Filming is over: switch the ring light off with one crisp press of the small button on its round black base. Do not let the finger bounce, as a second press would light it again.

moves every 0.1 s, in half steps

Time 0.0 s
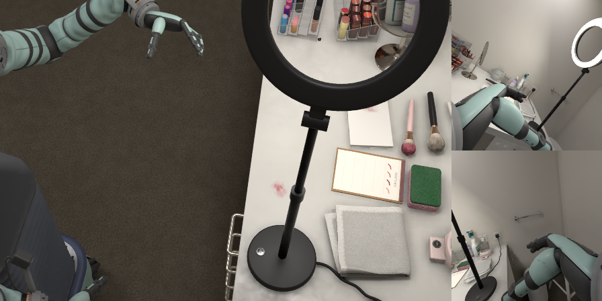C558 R461734328567550555569487429081t513490603i518589604m503590605e369703265 L475740460513508401401505487080t513510603i518411604m503411605e390788505

R498496499 L498496499
Lt506497501i500497499m500499500
Lt531478501i501492497m500492499
L497498501t548452489i503479488m500481496
Lt542431472i504474481m500470487
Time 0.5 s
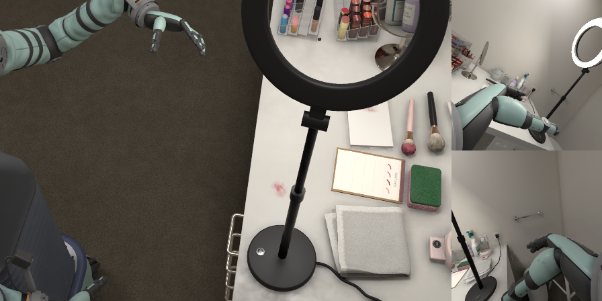C558 R461734328566551555569487429081t513490603i518589604m503590605e369703265 L475740460513508401401505487076t543491604i519402600m503401604e390787505

Lt509426461i504478481m500472483
Lt486446469i502488488m500485490
Lt484474485i501496496m500492493
Lt491493497i499500500m500497497
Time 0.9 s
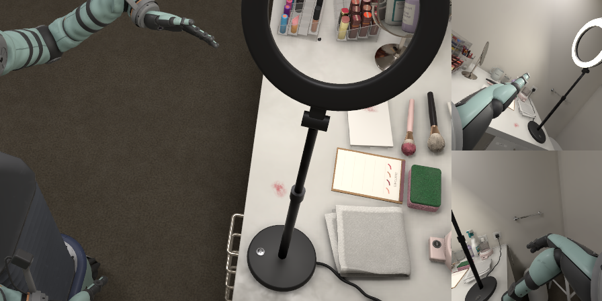C558 R461734328566551555569487429081t513490603i518589604m503590605e369703265 L475740460513508401401505487026t554417565i522383586m503374589e390787505

Lt496506506i494520515m500518511
Lt492518510i492548522m500563514
Lt483530509i494566516m501584484
Lt473537499i498552505m502564461
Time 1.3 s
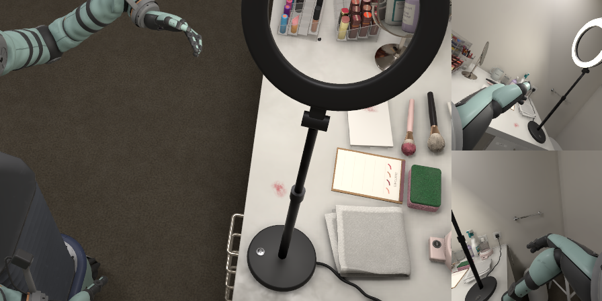C558 R461734328566551555569487429081t513490603i518589604m503590605e369703265 L475740460513508401401505487000t542432575i514427608m504436600e390788505

Lt476530494m501527463
Lt484519494i500509498
Lt494507497i500504499m501501495
Li500504499
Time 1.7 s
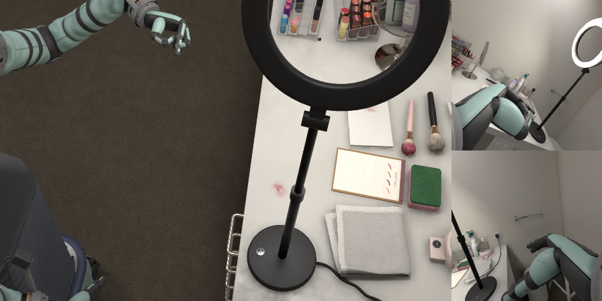C558 R461734328566551555569487429081t513490603i518589604m503590605e369703265 L475740460513508401401505487000t520462569i514456606m505463564e390788505

L503500484505498498500t499501499i500503499
L513508460511498496500i500503499m500500499
L523516436518496494500t498501499
R498498499 L530522415522494494500e547508477
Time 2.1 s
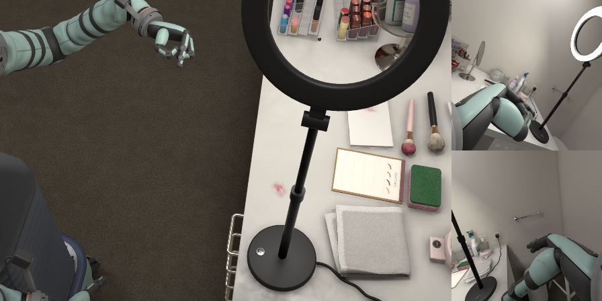C558 R461734328567551555569487429081t513490603i518589604m503590605e369703265 L478743452515515402401508486000t518462568i514460605m505463562e394788504

L532524405525494493500e558510466
L535528404527492492500e562510457
L537528403530492491500e563512449
L537530405527492492500e564512438
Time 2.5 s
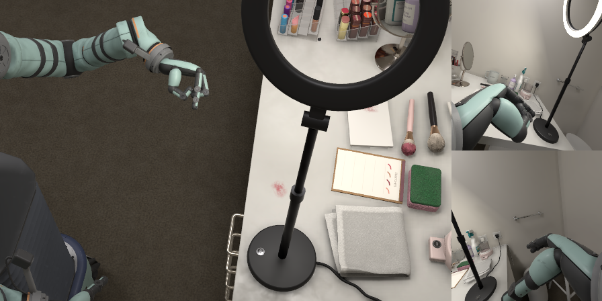C558 R461734328567551555569487429081t513490603i518589604m503590605e369703265 L486750431521533408403517484000t518463568i514460605m505463562e407790495

L537532405527492492500e559514429
L538534405527492492500
L539536408527492492500
L541540409527492492500
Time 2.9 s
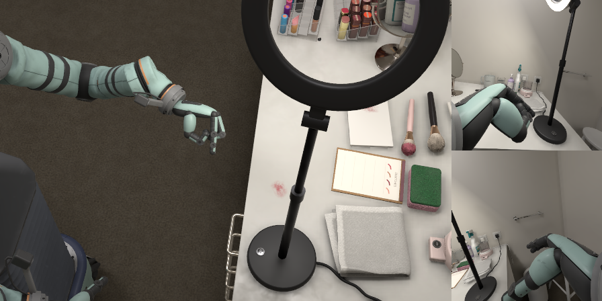C558 R461734328567551555569487429081t513490603i518589604m503590605e369703265 L496759410529550418405526483000t518463568i514460605m505463562e418793479

L540542411527494492500
L541546413529494493500
L544550417527492492500
L546556422527492492500
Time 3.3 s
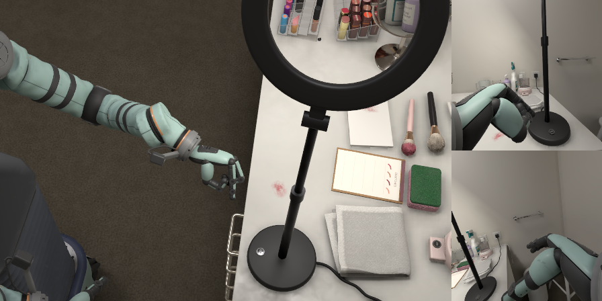C558 R461734328567551555569487429081t513490603i518589604m503590605e369703265 L506770391536564432408535484000t518463568i514460605m505463562e426793462

L544556432525492493500
L540552447522494494500
L533546464519496495500
R497496503 L525538476515496496500
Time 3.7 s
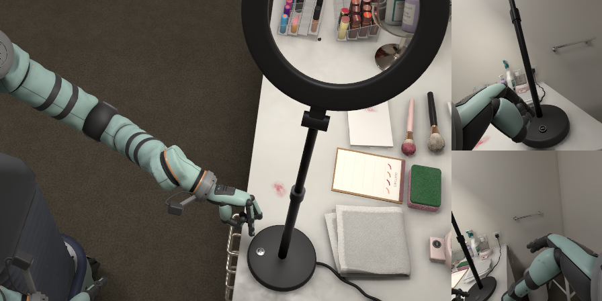C558 R461734327567550555569487429081t513490603i518589604m503590605e369703265 L515783379541573445410542487000t518463568i514460605m505463562e430791451

L516524487508496497500
hold
L499498502
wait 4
L498494504
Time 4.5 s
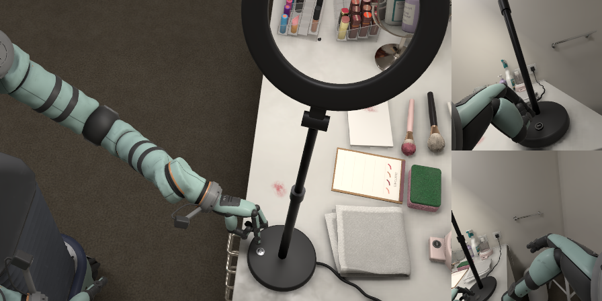C558 R461734327567550555569487429081t513490603i518589604m503590605e368703265 L518786377543574448411543487000t518463568i514460605m505463562e430790448

hold
L497496503
L497496503
hold
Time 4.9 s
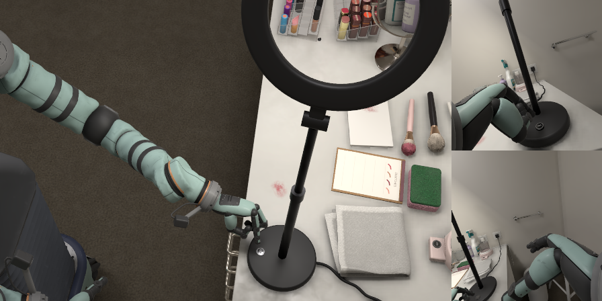C558 R461734328566550555569487429081t513490603i518589604m503590605e369703265 L517786377543574448411543487000t518463568i514460605m505463562e430790448

L499498502
L502500501
L503502499
L503504497
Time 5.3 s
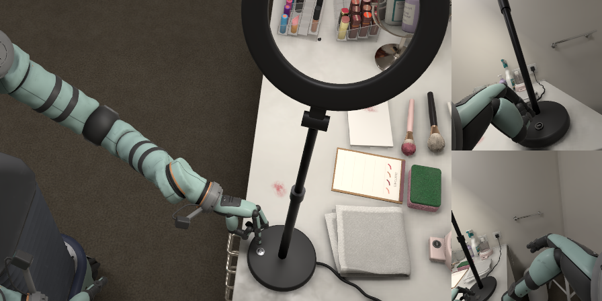C558 R461734328566550555569487429081t513490603i518589604m503590605e368703265 L518787377543574448411543487000t518463568i514460605m505463562e430790448

L503506497
L503506499
L503506499
L503506499e507494503
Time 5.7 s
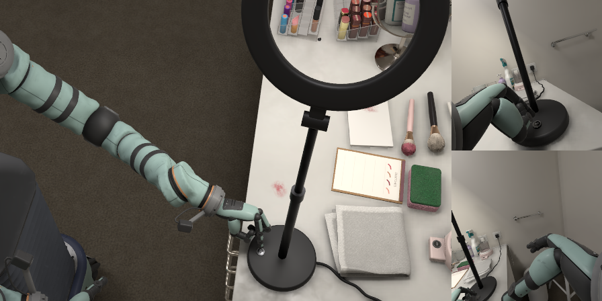C558 R461734328566550555569487429081t513490603i518589604m503590605e368703265 L519789376543574448411543487000t518463568i514460605m505463562e430790447

L502506501
L502506501
L500506500
L499506502
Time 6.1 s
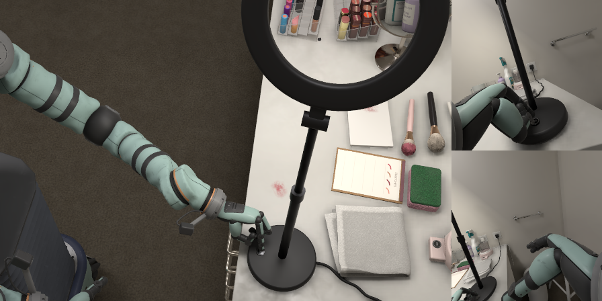C558 R461734328566550555569487429081t513490603i518589604m503590605e368703265 L520791376543574448411543487000t518463568i514460605m505463562e431790448

L499508502
L499508502
L497506501
L497506501
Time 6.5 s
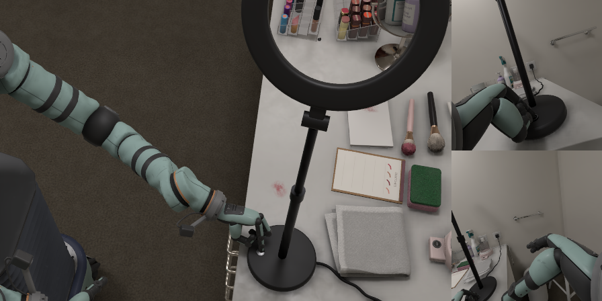C558 R461734328567550555569487429081t513490603i518589604m503590605e368703265 L520793376543574448411544487000t518463568i514459605m505463562e430790448

L499508502
L499496502
hold
hold
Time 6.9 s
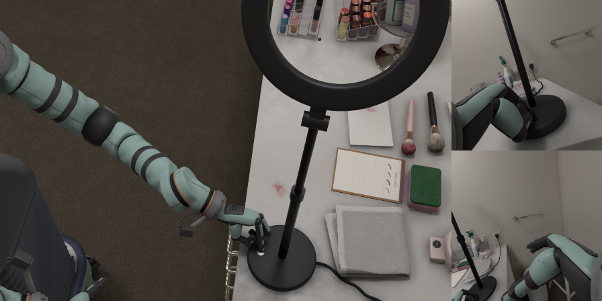C558 R461734327566550555569487429081t513490603i518589604m503590605e369703265 L520793376543574448411543487000t518463568i514460605m505463562e430790448

L499498502
Li500501500
hold
L499496502
L499484502
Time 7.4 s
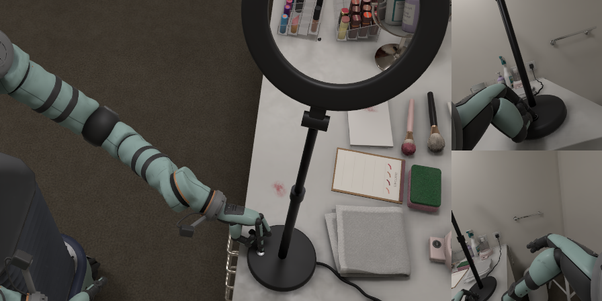C558 R461734327567550555569487429081t513490603i518589604m503590605e369703265 L520793376543574448411543487000t518463568i514460605m505463562e430790448

L499470502
L494460504
L491460505i500499500
L494476504
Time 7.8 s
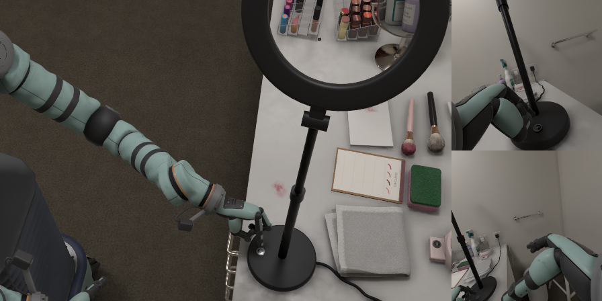C558 R461734328567550555569487429081t513490603i518589604m503590605e368703265 L519786376543574448411543487000t518463568i515461604m505463562e431789447

L497490503
hold
Li500499500
L497494503
